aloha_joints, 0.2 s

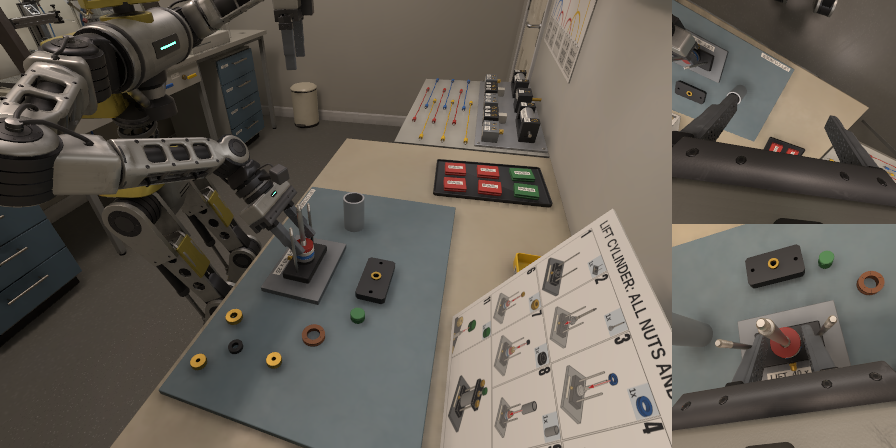R joints 76 73 -105 127 -152 65 90, 432 -315 87, 59 -16 -79, -26 -97 0, 42. L joints 113 8 -84 82 -69 102 -102, 403 -26 359, 0 0 -100, 0 100 0, 110. Torso joints 432. Base. Camera 553 -844 526, -8 80 -60, 100 7 -5
[1.964, 0.139, -1.463, 1.433, -1.199, 1.775, -1.788, 1.00, 1.329, 1.271, -1.834, 2.217, -2.655, 1.128, 1.569, 0.38, 0.432, 0.000, 0.000, 0.000]

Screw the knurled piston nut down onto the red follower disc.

[1.965, 0.139, -1.463, 1.433, -1.199, 1.775, -1.788, 1.00, 1.357, 1.290, -1.812, 2.243, -2.608, 1.152, 1.536, 0.38, 0.432, 0.000, 0.000, 0.000]
